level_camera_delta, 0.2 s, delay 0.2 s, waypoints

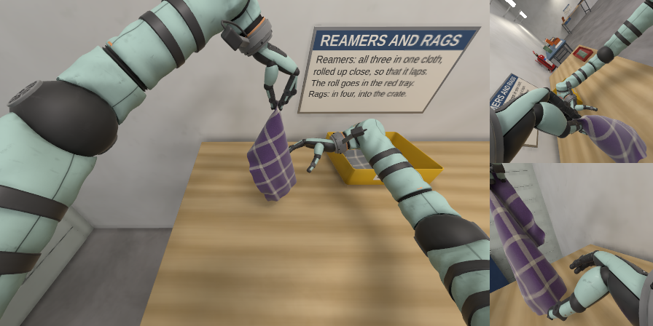R 158 338 412, -66 50 -55, -64 0 77, 72, tips 13 -3 104, 18 81 105, 3 82 105. L 72 148 375, 1 100 0, -100 1 -9, 0, tips 12 -31 105, 19 -41 105, 3 -43 102. Base. Head 0 30. Camera 490, 0 64 77, 100 0 0

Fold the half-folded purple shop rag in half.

R475515480500500500501t500500500i500500500m500500500 L500500500500499500500t505471486i495521489m500504498 B500500500 E500499
